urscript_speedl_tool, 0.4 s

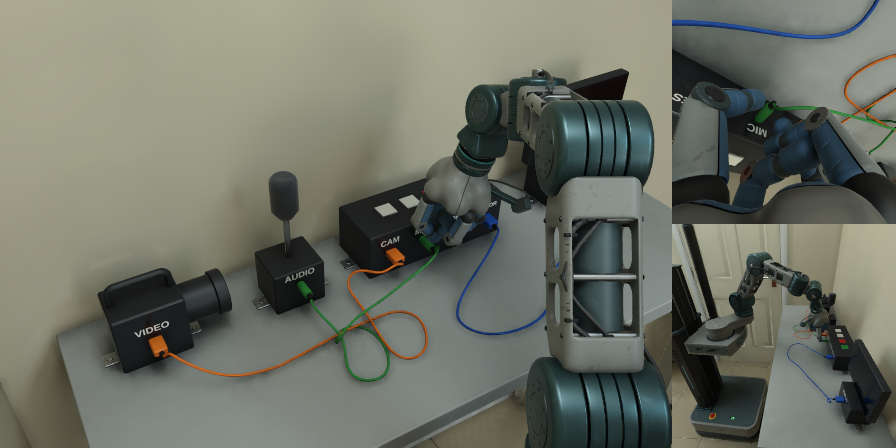R 148 697 882, -27 96 11, -90 -22 -38, 19, tips 0 -41 158, -16 0 129, 0 -3 148, 22 0 96. Base. Camera 785, -1 60 80, 100 2 0

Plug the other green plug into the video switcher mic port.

speedl(in_tool([0.059, -0.024, -0.189, 0.00, 0.00, 0.00]), a=5)
rq_move(223)
set_thumb([0.000, 0.003, 0.000])
set_index([0.000, 0.000, 0.000])
set_middle([0.000, 0.012, 0.010])
set_ring([0.000, 0.000, 0.000])
set_base([0.000, 0.000, 0.000])
